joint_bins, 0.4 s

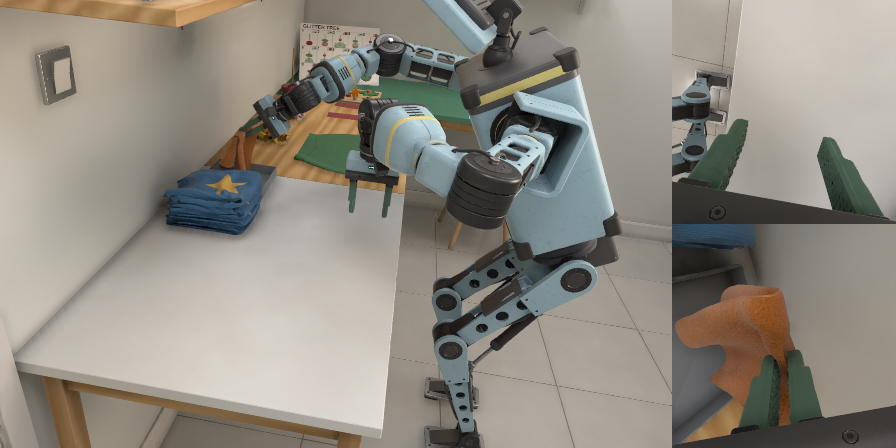R joints 130 9 -118 67 52 -49 -4, 770 -63 166, 81 -1 -59, 59 -2 81, 9. L joints 128 74 -91 132 96 -94 -31, 375 317 172, 0 0 -100, 100 -1 0, 61. Torso joints 370. Base. Camera 334 1334 691, 9 -87 -49, -98 -15 9

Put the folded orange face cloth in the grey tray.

121 120 129 105 132 137 115 13 128 128 128 128 128 128 128 141 128 128 128 128
